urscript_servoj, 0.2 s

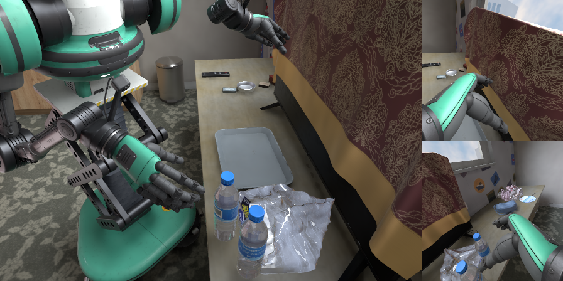R joints 1 13 -8 136 13 -60 60, 495 -104 320, 41 67 -62, 89 -44 11, 96, tips 15 -9 124, 21 102 125, 4 103 125, -13 104 122, -28 102 103. L joints -4 130 10 144 64 -98 -157, 411 394 435, 71 35 -61, 44 -90 0, 96, tips 15 12 123, 21 -106 124, 4 -106 125, -13 -107 122, -28 -104 102. Torso joints 207. Camera 789 -371 695, -53 61 -60, 76 65 0
servoj([0.0218, 0.2206, -0.1470, 2.3673, 0.2260, -1.0431, 1.0481]) # right
rq_move(0) # right
set_thumb([0.015, -0.009, 0.124]) # right
set_index([0.021, 0.102, 0.125]) # right
set_middle([0.004, 0.103, 0.125]) # right
set_ring([-0.013, 0.104, 0.122]) # right
set_little([-0.028, 0.102, 0.103]) # right
servoj([-0.0745, 2.2738, 0.1703, 2.5103, 1.1179, -1.7095, -2.7381]) # left
rq_move(0) # left
set_thumb([0.015, 0.012, 0.123]) # left
set_index([0.021, -0.106, 0.124]) # left
set_middle([0.004, -0.106, 0.125]) # left
set_ring([-0.013, -0.107, 0.122]) # left
set_little([-0.028, -0.104, 0.102]) # left
set_torso([0.207])

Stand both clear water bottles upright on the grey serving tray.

servoj([0.0896, 0.2153, -0.3305, 2.3901, -0.0440, -1.2626, 1.2046]) # right
set_thumb([0.015, -0.010, 0.124]) # right
set_index([0.021, 0.103, 0.125]) # right
servoj([0.1087, 2.2782, -0.0064, 2.5128, 1.1114, -1.7192, -2.7367]) # left
